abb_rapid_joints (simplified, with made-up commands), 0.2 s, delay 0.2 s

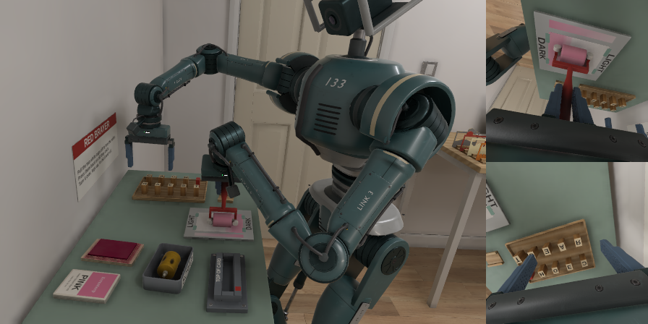R joints 103 54 -116 98 -85 74 -23, 471 -294 109, 0 0 -100, 91 -42 0, 110. L joints 39 11 -49 113 67 -99 -35, 320 -60 118, -20 -51 -84, 93 -37 0, 18. Torso joints 430. Base. Camera 615 698 520, -38 -85 -37, -92 38 7
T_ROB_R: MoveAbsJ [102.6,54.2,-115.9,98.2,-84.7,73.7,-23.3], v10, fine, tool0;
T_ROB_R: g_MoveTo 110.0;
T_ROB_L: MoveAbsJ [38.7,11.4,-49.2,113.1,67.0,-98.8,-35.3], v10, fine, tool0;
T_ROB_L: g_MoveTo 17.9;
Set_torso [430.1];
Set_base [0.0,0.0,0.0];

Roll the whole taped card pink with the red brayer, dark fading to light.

T_ROB_R: MoveAbsJ [102.6,54.3,-115.9,98.3,-84.7,73.7,-23.3], v10, fine, tool0;
T_ROB_L: MoveAbsJ [38.3,20.1,-44.3,113.7,75.9,-95.7,-41.2], v200, fine, tool0;
T_ROB_L: g_MoveTo 0.0;
Set_base [0.1,0.0,0.0];
